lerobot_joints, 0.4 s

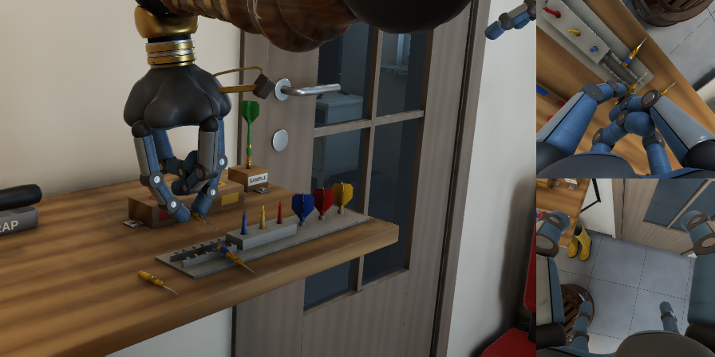R joints 39 -8 -13 117 30 -85 78, 591 -309 250, 56 31 -77, -5 -91 -40, 195, tips 0 -110 179, 109 0 179, 0 109 179, -109 0 179. L joints 10 7 -1 85 5 -99 12, 558 291 73, -11 -10 -99, -93 -33 14, 0, tips 0 -19 148, 12 0 180, 0 24 107, -13 0 180. Torso joints 741. Base. Camera -262 566 363, 87 -41 -28, -41 -91 4
{"right_j1.pos": 38.8, "right_j2.pos": -8.1, "right_j3.pos": -13.3, "right_j4.pos": 117.4, "right_j5.pos": 29.9, "right_j6.pos": -84.9, "right_j7.pos": 78.3, "right_grip.pos": 100, "right_thumb_x.pos": 0.0, "right_thumb_y.pos": -109.6, "right_thumb_z.pos": 178.9, "right_index_x.pos": 109.4, "right_index_y.pos": 0.0, "right_index_z.pos": 179.0, "right_middle_x.pos": 0.0, "right_middle_y.pos": 109.4, "right_middle_z.pos": 179.0, "right_ring_x.pos": -109.4, "right_ring_y.pos": 0.0, "right_ring_z.pos": 179.0, "left_j1.pos": 9.9, "left_j2.pos": 7.2, "left_j3.pos": -1.3, "left_j4.pos": 85.0, "left_j5.pos": 4.9, "left_j6.pos": -99.1, "left_j7.pos": 11.6, "left_grip.pos": 0, "left_thumb_x.pos": 0.0, "left_thumb_y.pos": -19.2, "left_thumb_z.pos": 148.2, "left_index_x.pos": 12.4, "left_index_y.pos": -0.1, "left_index_z.pos": 179.6, "left_middle_x.pos": 0.0, "left_middle_y.pos": 23.7, "left_middle_z.pos": 107.1, "left_ring_x.pos": -13.2, "left_ring_y.pos": 0.0, "left_ring_z.pos": 179.5, "t1.pos": 741.1, "forward.pos": 0.0, "left.pos": 0.0, "turn_left.pos": 0.0}

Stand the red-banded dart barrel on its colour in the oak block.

{"right_j1.pos": 38.8, "right_j2.pos": -8.0, "right_j3.pos": -13.3, "right_j4.pos": 117.2, "right_j5.pos": 29.8, "right_j6.pos": -84.9, "right_j7.pos": 78.3, "right_grip.pos": 100, "right_thumb_x.pos": 0.0, "right_thumb_y.pos": -109.6, "right_thumb_z.pos": 178.9, "right_index_x.pos": 109.4, "right_index_y.pos": 0.0, "right_index_z.pos": 179.0, "right_middle_x.pos": 0.0, "right_middle_y.pos": 109.4, "right_middle_z.pos": 179.0, "right_ring_x.pos": -109.4, "right_ring_y.pos": 0.0, "right_ring_z.pos": 179.0, "left_j1.pos": 7.6, "left_j2.pos": 0.2, "left_j3.pos": -3.3, "left_j4.pos": 95.9, "left_j5.pos": -1.0, "left_j6.pos": -84.1, "left_j7.pos": 15.4, "left_grip.pos": 0, "left_thumb_x.pos": 0.0, "left_thumb_y.pos": -20.4, "left_thumb_z.pos": 146.3, "left_index_x.pos": 9.1, "left_index_y.pos": 0.0, "left_index_z.pos": 177.9, "left_middle_x.pos": 0.0, "left_middle_y.pos": 24.2, "left_middle_z.pos": 108.1, "left_ring_x.pos": -11.7, "left_ring_y.pos": 0.1, "left_ring_z.pos": 179.1, "t1.pos": 741.1, "forward.pos": -0.1, "left.pos": 0.1, "turn_left.pos": 0.0}
